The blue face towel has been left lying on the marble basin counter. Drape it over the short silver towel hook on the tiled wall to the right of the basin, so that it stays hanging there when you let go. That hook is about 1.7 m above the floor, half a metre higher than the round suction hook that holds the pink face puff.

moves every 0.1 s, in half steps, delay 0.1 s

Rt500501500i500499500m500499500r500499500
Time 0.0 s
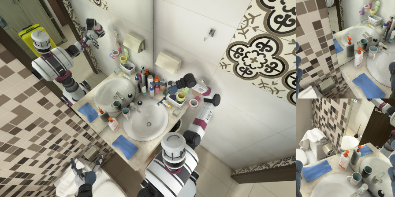C559 R506718386408534483473473592126t500425645i523574647m500574647r477574647e614757394 L409718280472540588596512525126t500576645i523426647m500426647r477426647e423756177

R486502497498498498500t500509500i500491500m500491500r500491500
R465506493497496493500t500512500i500488500m500488500r500488500
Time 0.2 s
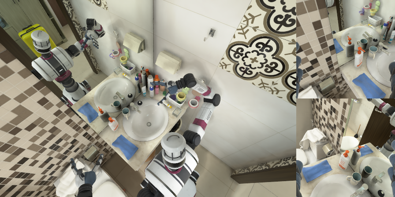C559 R506718386408534483473473592126t500425645i523573647m500573647r477573647e614757394 L409718280472540588596512525126t500576645i523426647m500426647r477426647e423756177

R439510489496494489500t500511500i500489500m500489500r500489500
R417512484497492485500t500509499i500490499m500490499r500490499
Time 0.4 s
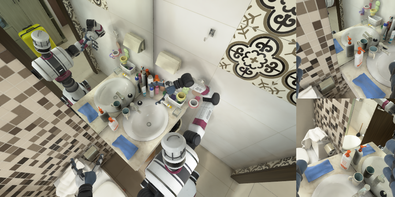C559 R499719384410538480469476592109t500435646i523562647m500562647r477562647e609752395 L409718280472540588596512525126t500576645i523426647m500426647r477426647e423756177

R404516482496490483500t500507499i500490499m500490499r500490499
R398520478494488482500t500506500i500496500m500496500r500496500
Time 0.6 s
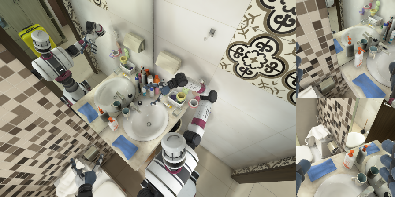C559 R492721383412542477466478591102t500438645i523558647m500558647r477558647e606749396 L409718280472540588596512525126t500576645i523426647m500426647r477426647e423756177

R396524478494488482500t500506500i500496500m500496500r500496500
R396524478495490485500t500500501i500497501m500497501r500497501e408458511
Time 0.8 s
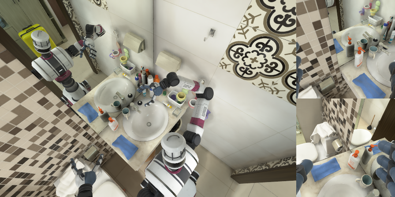C559 R481723381417548472460483590096t500441645i523555647m500555647r477555647e597743398 L409718280472540588596512525126t500576645i523426647m500426647r477426647e423756177

R398528478495490487500t500512501i500489500m500489500r500489500e404468508
R401532477494490489500t500503500i500499500m500499500r500499500e403478506
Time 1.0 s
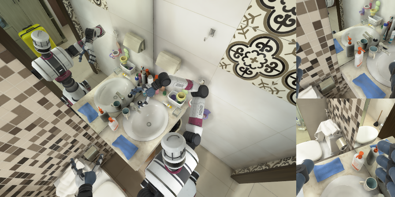C559 R470726378421552468455488589093t500442646i523553647m500553647r477553647e587738399 L409718280472540588596512525126t500576645i523426647m500426647r477426647e423756177

R401538477494490489500t500505500i500499500m500499500r500499500
R403542475496490491500t500499499i500504500m500504500r500504500
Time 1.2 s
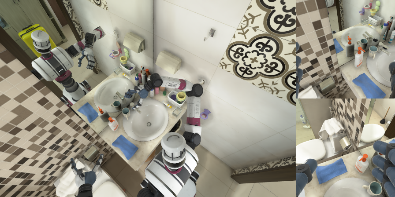C559 R459730376425555463451492587084t500447646i523549647m500549647r477549647e576735400 L409718280472540588596512525126t500576645i523426647m500426647r477426647e423756177

R407548474495490493500
R414556473495490497500
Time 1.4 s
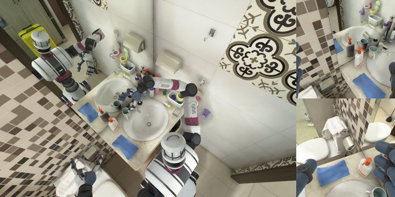C559 R449734373429557459447495585086t500447646i523551647m500551647r477551647e566734400 L409718280472540588596512525126t500576645i523426647m500426647r477426647e423756177

R420566475494492501500
R428574474493494503500e440538506
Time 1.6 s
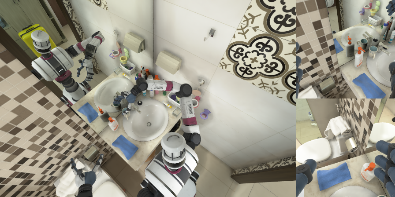C559 R440741370431557455444498583087t500447645i523552647m500552647r477552647e556734400 L409718280472540588596512525126t500576645i523426647m500426647r477426647e423756177

R442584473494496509500
R457592472493498513500
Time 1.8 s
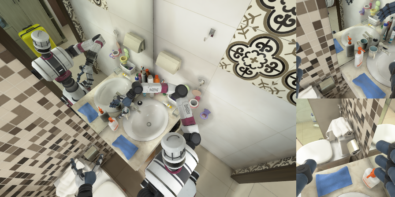C559 R432749367432555452442499582087t500446645i523552647m500552647r477552647e549738400 L409718280472540588596512525126t500576645i523426647m500426647r477426647e423756177

R475598474492502517500
R489604477492506519500
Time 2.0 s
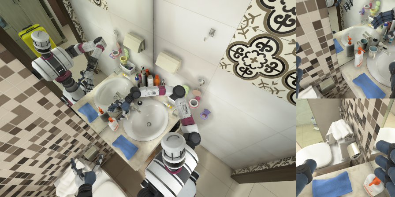C559 R428759364429551450442498581087t500446645i523552647m500552647r477552647e547743401 L409718280472540588596512525126t500576645i523426647m500426647r477426647e423756177

R502608480492510521500e530568525
R514610483490514520500
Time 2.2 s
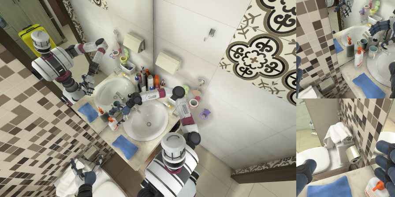C559 R427770362425544451444497583087t500446645i523552647m500552647r477552647e548749404 L409718280472540588596512525126t500576645i523426647m500426647r477426647e423756177

R522608482490516520500
R527606481490520518500
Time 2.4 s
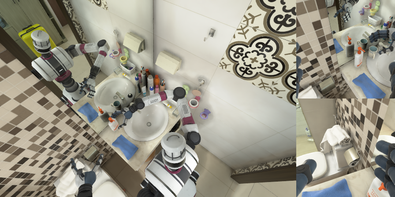C559 R428782360419536454449496586088t500446645i523552647m500552647r477552647e552756406 L409718280473540588596512525126t500576645i523426647m500426647r477426647e423756177

R529604478490522516500
R531602480491524514500e471448484
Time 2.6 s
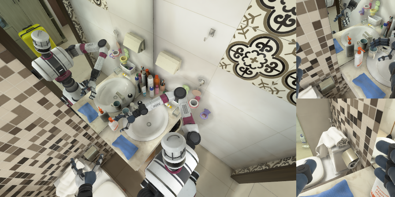C559 R431793358414529459456496590088t500446645i523552647m500552647r477552647e554757407 L409718280472540588596512525126t500576645i523426647m500426647r477426647e423756177

R530602484492528510500e450474483
R525604487493534505500e437510487
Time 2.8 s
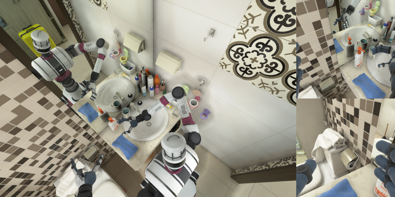C559 R434804355409523466464497593088t500446645i523552647m500552647r477552647e552752405 L409718280472539588596512525126t500576645i523426647m500426647r477426647e423755177

R519602488494536499500e431532487
R511594486495538495500e422542481
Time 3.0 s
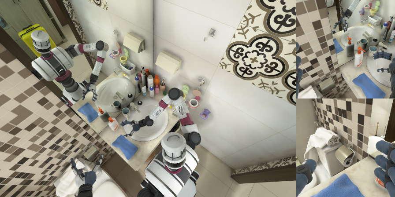C559 R437815354405521477476499597088t500446645i523552647m500552647r477552647e545753404 L409719280472540588596512525126t500576645i523426647m500426647r477426647e423756177

R503584484495538493500
R495576485496538489500
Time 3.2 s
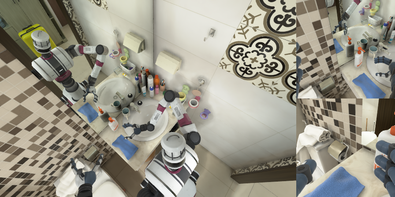C559 R438825353403523490490501599088t500446645i523552647m500552647r477552647e538757402 L409718280472540588596512525126t500576645i523426647m500426647r477426647e423756177

R487568485497536485500
R481560484499534484500
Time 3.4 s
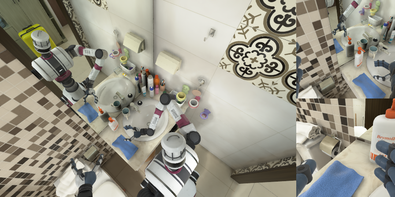C559 R438833352404527502503503600088t500446645i523552647m500552647r477552647e529762399 L409718280472540588596512525126t500576645i523426647m500426647r477426647e423756177

R477552485500534482500
R473548484498534479500
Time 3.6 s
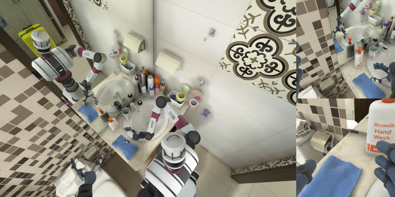C559 R435841350408535517519502598088t500446645i523552647m500552647r477552647e518768393 L409718280472540588596512525126t500576645i523426647m500426647r477426647e423756177

R468544485499532477500
R464538486501530478500
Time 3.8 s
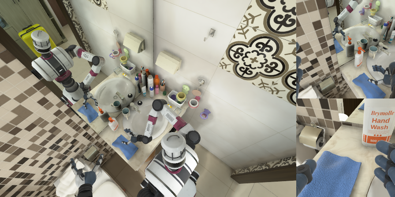C559 R433845349412540525527501596088t500446645i523552647m500552647r477552647e514769390 L409718280472540588596512525126t500576645i523426647m500426647r477426647e423756177

R462534486501530476500
R460532485501530476500
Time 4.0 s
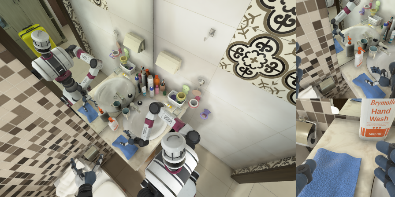C559 R428850348421549536540497591088t500446645i523552647m500552647r477552647e504772382 L409718280472540588596512525126t500576645i523426647m500426647r477426647e423756177

R460532487502528474500
R457530489502528474500
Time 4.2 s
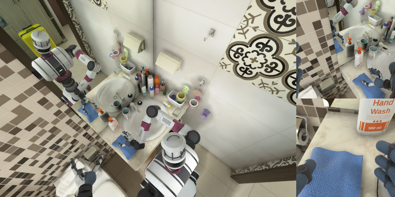C559 R425853347428554543547494588088t500446645i523552647m500552647r477552647e502773378 L409718280472540588596512525126t500576645i523426647m500426647r477426647e423756177

R458524487501526476500e463528443
R464520488501522478500e472532451
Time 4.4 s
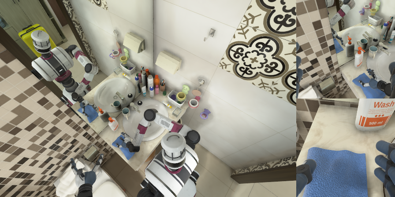C559 R420856346438560550555489583088t500446645i523552647m500552647r477552647e496775372 L409718280472540588596512525126t500576645i523426647m500426647r477426647e423756177

R473514494501516484500
R478510495501510488500
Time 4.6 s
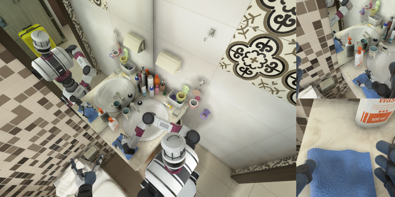C559 R417858345447565555560484578088t500446645i523552647m500552647r477552647e493778366 L409718280472540588596512525126t500576645i523426647m500426647r477426647e423756177

R487506495500506492500
hold
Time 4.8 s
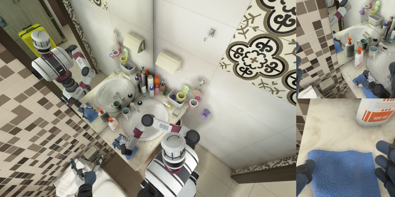C559 R415859345451567556562481576088t500446645i523552647m500552647r477552647e491780363 L409718280472540588596512525126t500576645i523426647m500426647r477426647e423756177

hold
hold
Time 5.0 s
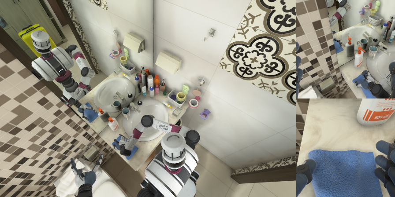C559 R415859345452567557562481576088t500446645i523552647m500552647r477552647e491780361 L409718280472540588596512525126t500576645i523426647m500426647r477426647e423756177

hold
hold
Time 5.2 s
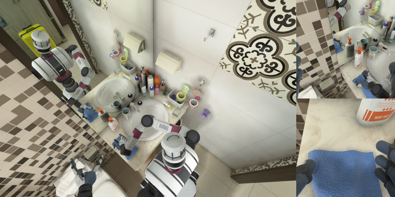C559 R415859345452567557562481576088t500446645i523552647m500552647r477552647e491780361 L409718280472540588596512525126t500576645i523426647m500426647r477426647e423756177

R498506502
R498510502
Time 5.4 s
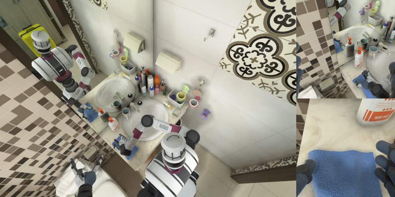C559 R415859345452567557562481576088t500446645i523552647m500552647r477552647e491780362 L409718280472540588596512525126t500576645i523426647m500426647r477426647e423756177

R498512502
R498512502
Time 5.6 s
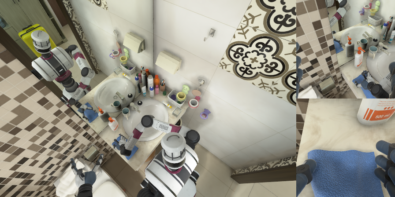C559 R415860345452567557562481576088t500446645i523552647m500552647r477552647e491781361 L409718280472540588596512525126t500576645i523426647m500426647r477426647e423756177

R498512502
R500512500
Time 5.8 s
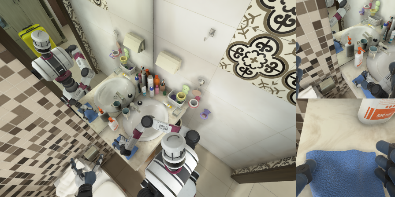C559 R414862345452567557562481576088t500446645i523552647m500552647r477552647e491782361 L409718280472540588596512525126t500576645i523426647m500426647r477426647e423756177

R500510500
R500510500
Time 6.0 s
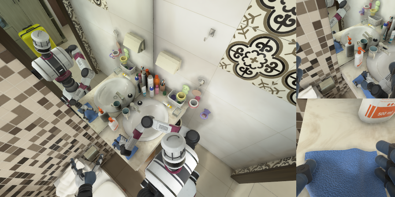C559 R414863345452567557562481576088t500446645i523552647m500552647r477552647e491783361 L409718280472540588596512525126t500576645i523426647m500426647r477426647e423756177

R500512500
R500512498
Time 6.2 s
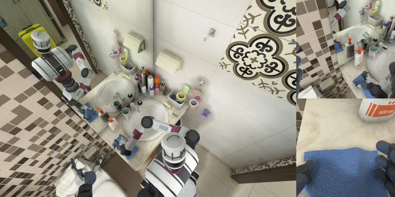C559 R414864345452567557562481576088t500446645i523552647m500552647r477552647e491784360 L409718280472540588596512525126t500576645i523426647m500426647r477426647e423756177

R500512498
R500514500500500500500
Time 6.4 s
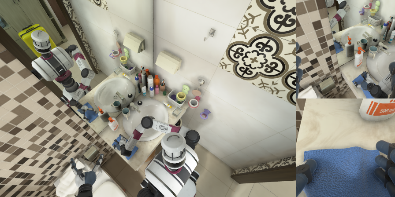C559 R414865345452567557563481576087t500447645i523552647m500552647r477552647e491784360 L409718280472539588596512525126t500576645i523426647m500426647r477426647e423756177

R500500500
hold
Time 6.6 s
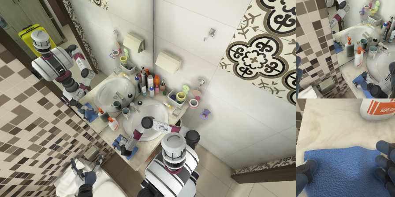C559 R414865345451567556563482576086t500448645i523552647m500552647r477552647e491785360 L409718280472539588596512525126t500576645i523426647m500426647r477426647e423756177

Rt500498500
hold
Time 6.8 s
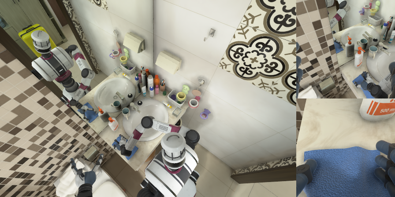C559 R414865345451567556563482576087t500447645i523552647m500552647r477552647e491784360 L409719280472540588596512525126t500576645i523426647m500426647r477426647e423756177

hold
hold
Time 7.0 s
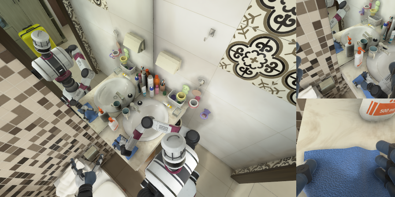C559 R414865345452567556563482576087t500447645i523552647m500552647r477552647e491784360 L409718280472539588596512525126t500576645i523426647m500426647r477426647e423756177

Rt500504500i500497500m500497500r500497500
R500502500503500497500t500505500i500496500m500496500r500496500
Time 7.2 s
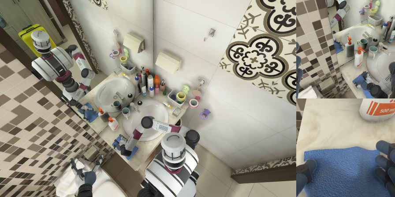C559 R414865345452567556563481576087t500447645i523552647m500552647r477552647e491784360 L409718280472540588596512525126t500576645i523426647m500426647r477426647e423756177

R500504500505500495500i500496500m500496500r500496500
R502504500505500495500i500496500m500496500r500496500
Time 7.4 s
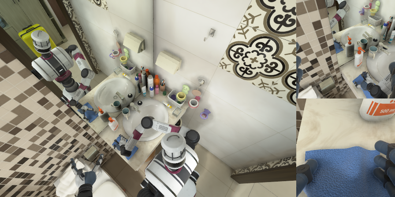C559 R414865345452567557562480575082t500449645i523549647m500549647r477549647e490784359 L409718280472539588596512525126t500576645i523426647m500426647r477426647e423756177

R502506502505500495500i500496500m500496500r500495500
R502506502505500495500t500502500i500496500m500496500
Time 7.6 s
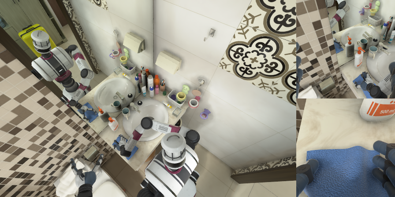C559 R414865345453566558562478575079t500450645i523547647m500547647r477547647e490784359 L409718280472539588596512525126t500576645i523426647m500426647r477426647e423756177

R502506502505502495500t500503500i500495500m500495500r500495500
R502506502506502493500t500504500i500495500m500495500r500495500
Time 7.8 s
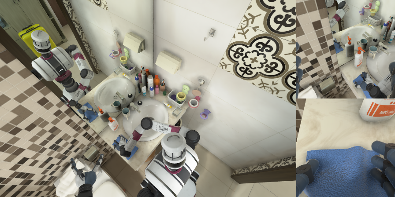C559 R414864345453566559562477575077t500451645i523545647m500545647r477545647e490784358 L409718280472539588596512525126t500576645i523426647m500426647r477426647e423756177

R502506502508500493500t500504500i500495500m500495500r500495500
R502506502508500493500t500505500i500495500m500495500r500495500
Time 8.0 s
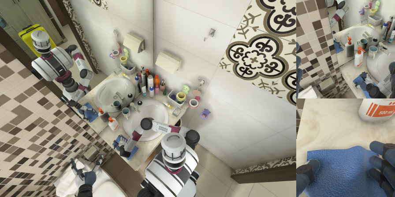C559 R414864345455566560562475574071t500452645i523542647m500542647r477541647e489784357 L409718280472540588596512525126t500576645i523426647m500426647r477426647e423756177

R501506504506500493500i500495500m500495500r500495500
R501506504506500493500t500505501i500495500m500495500r500495500
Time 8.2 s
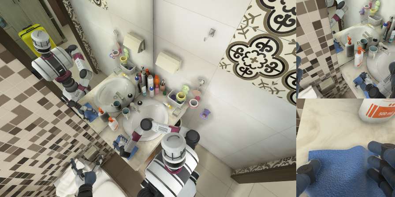C559 R414864345455565561562473574068t500454644i523540647m500540647r477539647e489784356 L409718280472540588596512525126t500576645i523426647m500426647r477426647e423756177

R502506502508500493500t500505501i500495500m500495500r500495500
R502506502508500493500t500505501i500495500m500495500r500495500e498512491
